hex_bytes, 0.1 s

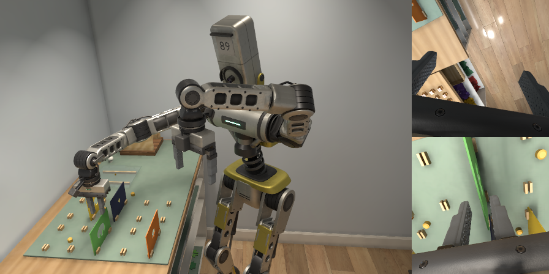R -425 714 970, 1 100 1, -99 0 12, 26. L -47 429 736, 0 100 0, 72 0 -70, 110. Base. Camera 860, -2 41 91, 100 4 0

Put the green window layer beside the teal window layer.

8117FB809800800800C40800800800800800800000800800800
